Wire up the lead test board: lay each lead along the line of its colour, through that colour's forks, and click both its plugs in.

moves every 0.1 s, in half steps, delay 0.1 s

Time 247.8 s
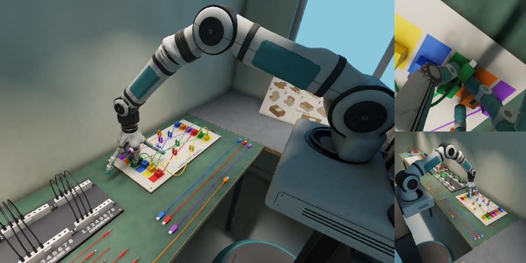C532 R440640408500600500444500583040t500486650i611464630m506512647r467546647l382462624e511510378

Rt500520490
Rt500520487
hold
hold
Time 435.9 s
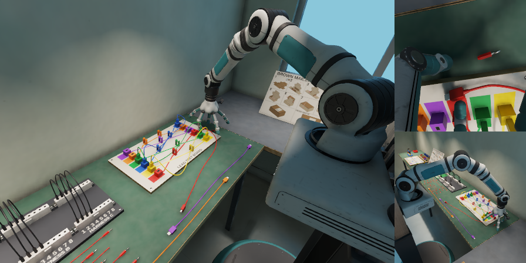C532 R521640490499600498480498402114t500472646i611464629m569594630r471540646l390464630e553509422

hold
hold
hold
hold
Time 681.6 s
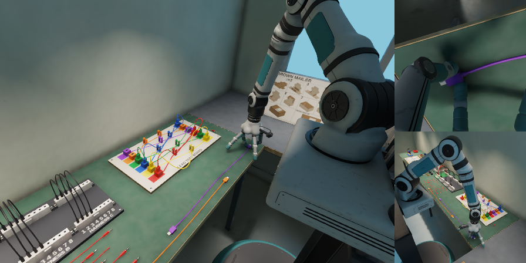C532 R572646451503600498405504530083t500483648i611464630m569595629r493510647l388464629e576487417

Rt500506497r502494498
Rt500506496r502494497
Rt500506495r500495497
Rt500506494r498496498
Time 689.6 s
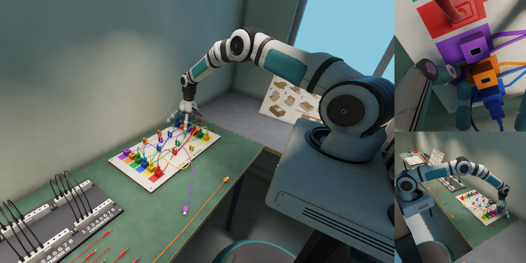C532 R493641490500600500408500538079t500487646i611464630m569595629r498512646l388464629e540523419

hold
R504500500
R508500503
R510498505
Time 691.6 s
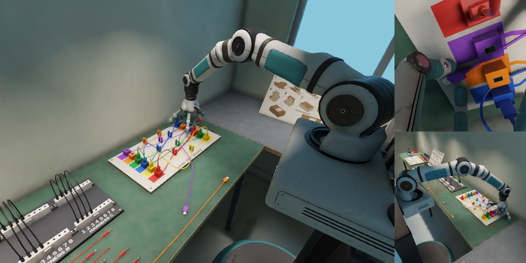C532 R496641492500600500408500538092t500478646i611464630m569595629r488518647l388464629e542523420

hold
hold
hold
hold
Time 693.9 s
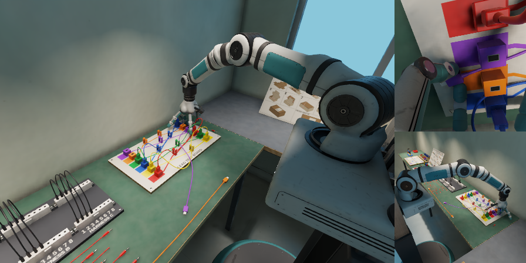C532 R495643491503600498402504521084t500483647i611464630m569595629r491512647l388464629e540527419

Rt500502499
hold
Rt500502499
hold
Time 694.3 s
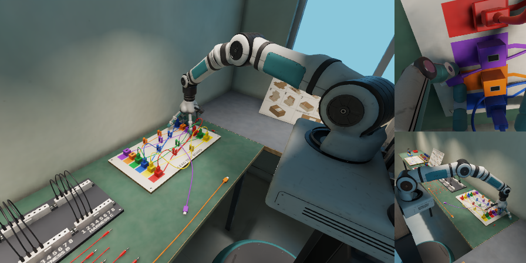C532 R495643491503600498402504521083t500484646i611464630m569595629r491512647l388464629e540527419

hold
Rt500502500
hold
R502498496t500501501
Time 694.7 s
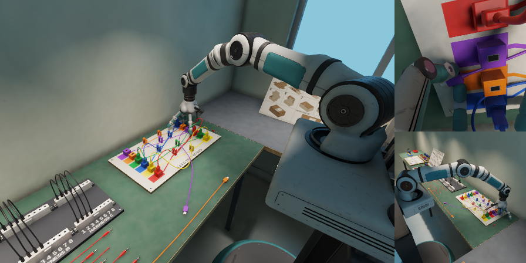C532 R495643491503600498402504521083t500484647i611464630m569595629r491512647l388464629e540527419

R502494496
R502490498t500500499
R500484500500502500500t500499498r502497499
R500478500502506502500t500499497r502496499
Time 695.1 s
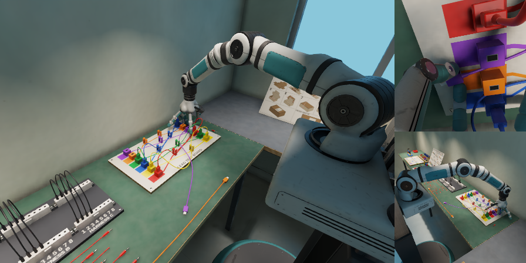C532 R495642491504600498402504521084t500484647i611464630m569595629r490512647l388464629e541526419

R496474498502510502500r502496499
R490470495502514502500t500501499r502496499
R483472494502514504500t500502501r502496499
R479478492504516504500t500505501r503495499
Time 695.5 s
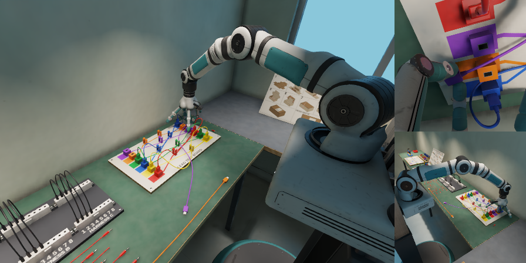C532 R494636491502600499404502529083t500482645i611464630m569595629r492510647l388464629e541521418

R479488494502512502500
R483496494
R488502497
R496500498t500501498
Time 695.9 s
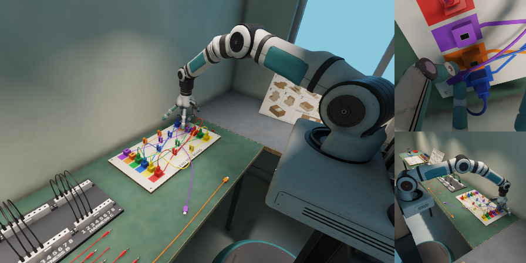C532 R489634490500600500406501535083t500484648i611464630m569595629r492511649l388464629e539520417

R500498498502500502500t500501497
hold
Rt500503497
Rt500504498r503495498
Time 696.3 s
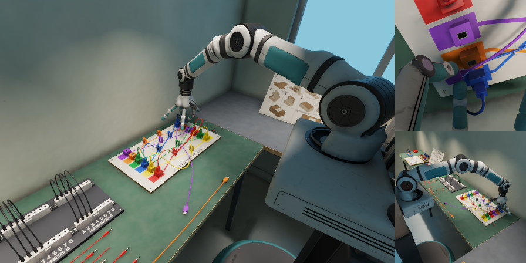C532 R489635490500600500406499535083t500482646i611464630m569595629r492510649l388464629e539520417

Rt500505499r503494498
R502500498
R506508497500502500500
R513518495500504500500
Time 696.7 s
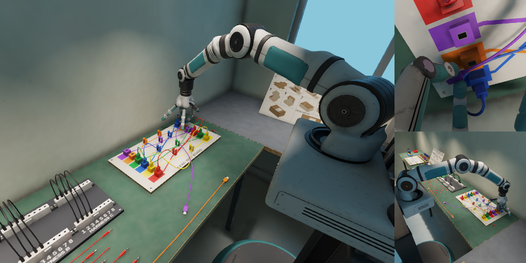C532 R489635490500600500407499536082t500484646i611464630m569595629r492510650l388464629e539520417

R510522497
R504516498
R500512498
R500510498
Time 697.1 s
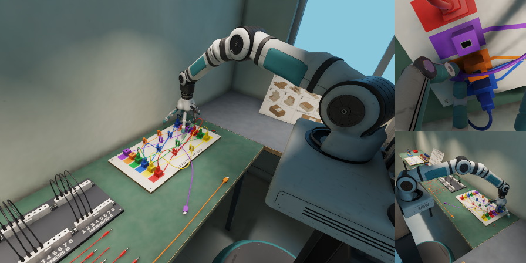C532 R490639490500600500407500537082t500484646i611464630m569595629r492511650l388464629e539522418

R500508498t500500501
R500508498
R500508496
Rt500503499
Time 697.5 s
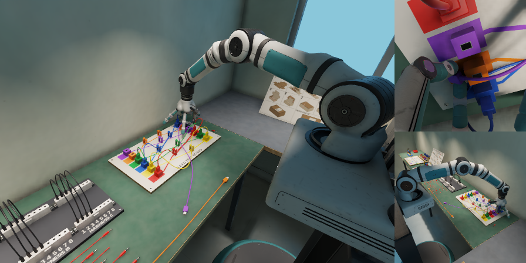C532 R490641490500600500407500537083t500481648i611464630m569595629r493509649l388464629e539524418

R502498498t500506497
Rt500508496
hold
hold
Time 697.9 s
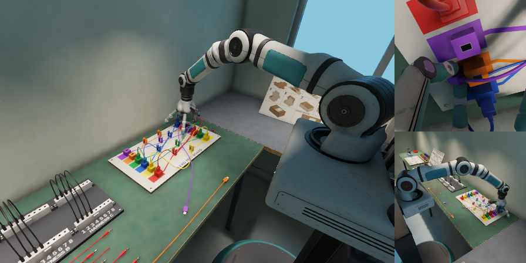C532 R490641489500600500407500537082t500483647i611464630m569595629r493510649l388464629e539524418

R500492500500506500500
R502488500500512500500
R502490500
hold
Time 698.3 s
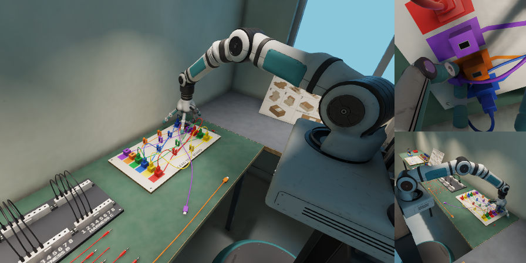C532 R490640490500600500409500542082t500484647i611464630m569595629r493511650l388464629e539523418

hold
Rt500508500r503495496
Rt500511499r506491494
Rt500511499
Rt500514496
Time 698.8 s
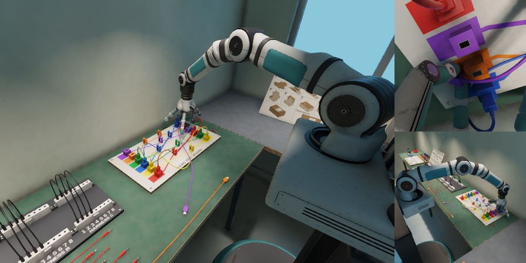C532 R490640490500600500409500542081t500486649i611464630m569595629r493512650l388464629e539523418

Rt500517492
Rt500519488
Rt500512490
hold
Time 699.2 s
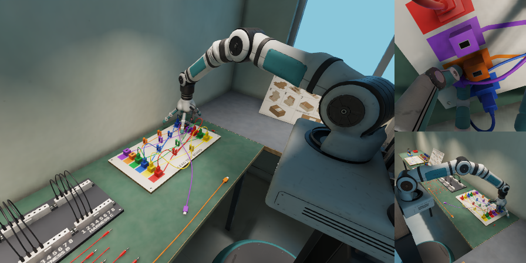C532 R490640490500600500409500542080t500492648i611464630m569595629r494517651l388464629e539523418

hold
hold
hold
hold
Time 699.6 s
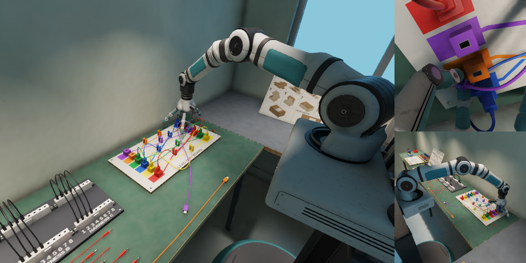C532 R490640490500600500409500542080t500493644i611464630m569595629r493518652l388464629e539523418

R511488493
R517478490
R510466485
R494462479
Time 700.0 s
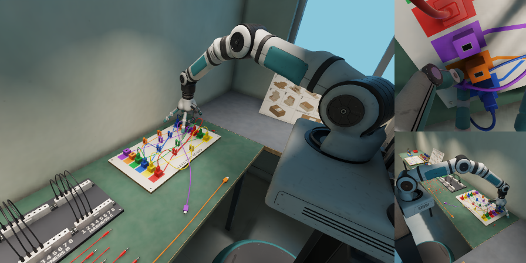C532 R492638489500600500409500542080t500493644i611464630m569595629r493518652l388464629e540519417

R479468470
R470478461
R468488456
R472496459
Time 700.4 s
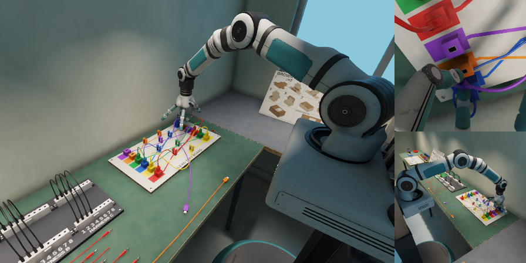C532 R488632483500600500409500542080t500493644i611464630m569595629r493518652l388464629e538512414

R479506468
R486510480
R493506489
hold
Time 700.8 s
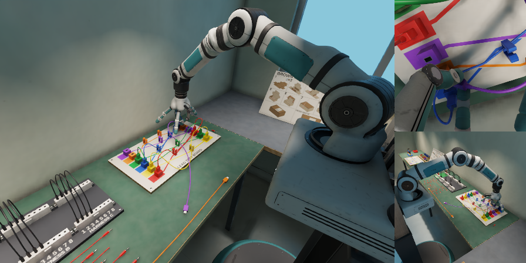C532 R483633476500600500409500542080t500494644i611464630m569595629r493518652l388464629e535510411

hold
hold
R498512500514508518500
R494524499531516533500
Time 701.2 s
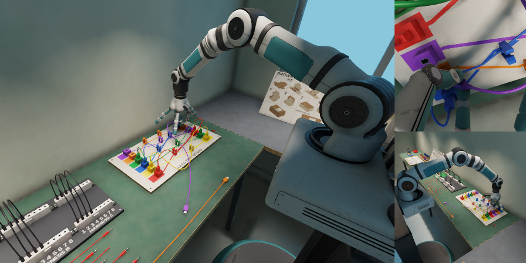C532 R482633476498600502409498542080t500494644i611464630m569595629r493518652l388464629e535510411

R498524498533516534500
R500520498518508520500
R502516500
R504510502502500502500
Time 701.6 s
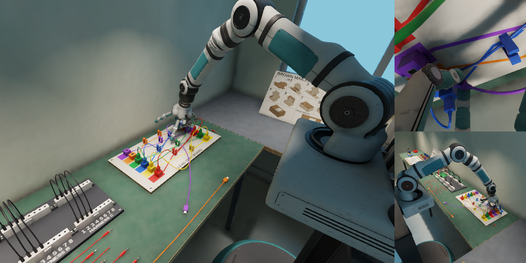C532 R481639476480596520416473548080t500494644i611464630m569595629r493518652l388464629e537504409

R506504505
R508498505
R507494507
R507488507502500498500
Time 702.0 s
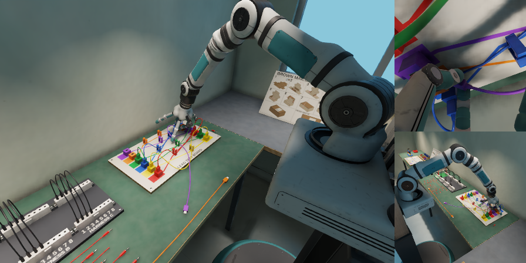C532 R482640477480596520416472547080t500494644i611464630m569595629r493518652l388464629e538505410

R507484507504500496500
R509484507505500494500
R511486509505500494500
R511488509504500496500
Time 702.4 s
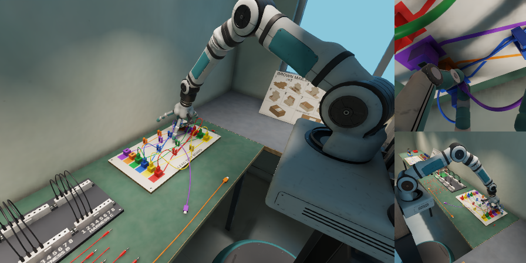C532 R484637479483596523416474547080t500494644i611464630m569595629r493519652l388464629e538503410

R511492509504500496500
R509494507
R506496505
R504498502
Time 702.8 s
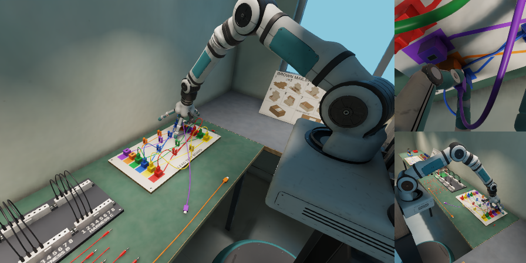C532 R485636481485596525415474546080t500494644i611464630m569595629r493519652l388464629e539502409

R502492500500498500500
R499470494500490500500
R497454492500478500500
R497458492498462500500
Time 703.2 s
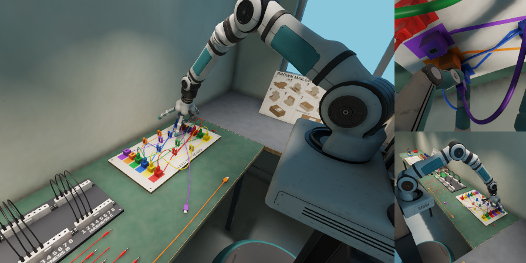C532 R485632480483596524413474541080t500494644i611464630m569595629r493519652l388464629e539500409

R500466496498452500500
R502468500498444502500
R500468500496438502500
R500466500496434500500
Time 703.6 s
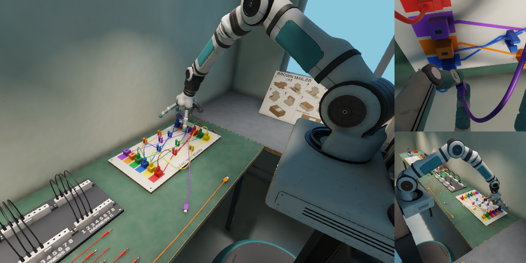C532 R485624480475596514404474506080t500494644i611464630m569595629r493519652l388464629e543496409

R502464498498428500500
R508466499498424502500
R520476500496424502500
R530490501496424500500
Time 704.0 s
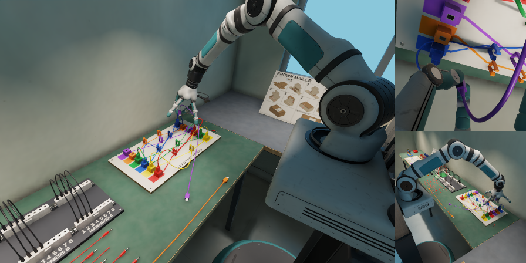C532 R485617479472596497414474456080t500494644i611464630m569595629r493519652l388464629e546496411

R538496502498424498500
R538498500498426498500
R532498499498438498500
R524498499498452500500
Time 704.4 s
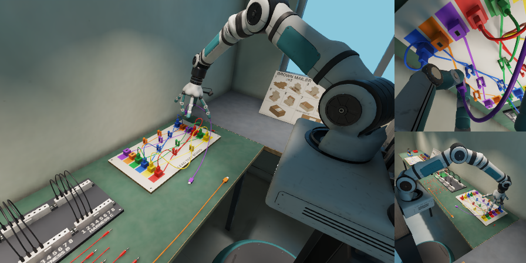C532 R493617479479596481450473417080t500494644i611464630m569595629r493519652l388464629e549501415

R514498497498474500500
hold
hold
hold
